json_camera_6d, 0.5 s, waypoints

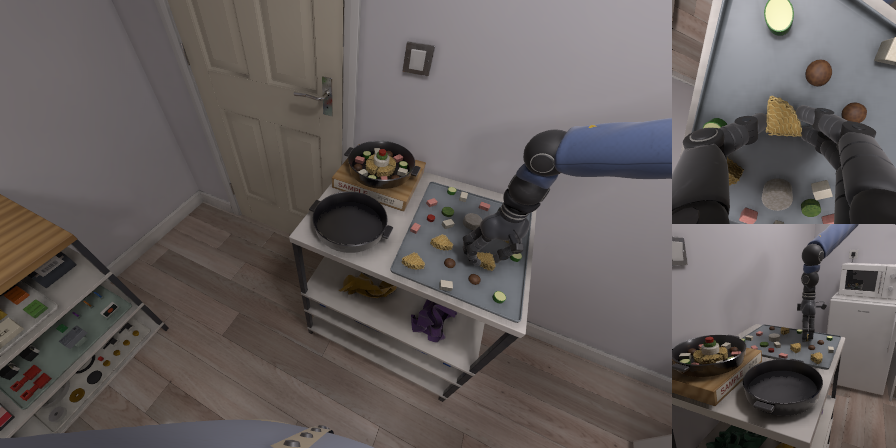R 432 94 863, 1 66 75, -100 -5 6, 39, tips 0 -32 176, 15 25 177, -15 34 177. Camera 740, -1 -67 -75
{"arm": {"position": [0.432, 0.094, 0.863], "rotation": [-0.073, 0.745, -0.662, -0.997, -0.048, 0.057], "gripper": 0.039, "thumb": [0.000, -0.032, 0.176], "index": [0.015, 0.025, 0.177], "middle": [-0.015, 0.034, 0.177]}}

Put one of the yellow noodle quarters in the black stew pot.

{"arm": {"position": [0.377, 0.053, 0.844], "rotation": [-0.113, 0.745, -0.658, -0.994, -0.081, 0.080], "gripper": 0.023, "thumb": [0.000, -0.027, 0.175], "index": [0.015, 0.021, 0.176], "middle": [-0.015, 0.030, 0.177]}}
